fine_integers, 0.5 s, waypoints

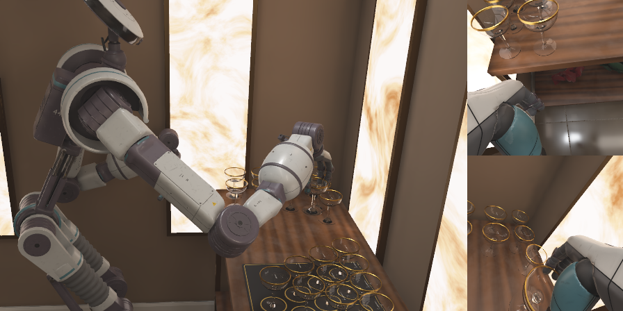R 770 -171 948, 1 1 -100, 86 52 1, 74, tips 21 11 153, 30 106 155, 6 106 154. L 365 210 747, -42 -26 -87, -89 -8 46, 119, tips 21 14 152, 30 -130 154, 6 -130 154. Base. Camera -86 -1654 1732, 32 87 -38, 94 -33 4
77013,-17091,94772,15445,27338,174,7448,2096,1108,15344,2997,10587,15479,560,10606,15430,36537,20959,74693,19920,-17239,-2079,11900,2138,1351,15194,2991,-12963,15359,576,-13014,15447,0,0,0

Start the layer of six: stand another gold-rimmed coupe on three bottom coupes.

73529,-35877,98412,16834,26509,13,5965,2197,2189,15334,2936,9582,15469,565,10475,15414,36516,20929,74702,19928,-17248,-2099,11900,2135,1348,15195,2991,-12957,15361,574,-13007,15449,0,1,0
